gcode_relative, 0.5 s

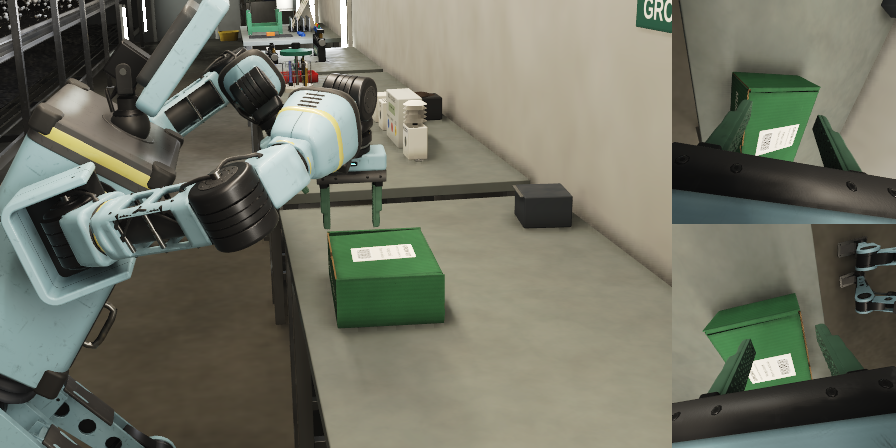R 504 -217 201, 1 14 -99, -100 5 0, 70. L 482 92 204, 58 -4 -82, 81 -5 58, 70. Base. Camera 326 -1678 635, 10 95 -29, 99 -11 -3

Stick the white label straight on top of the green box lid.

M2
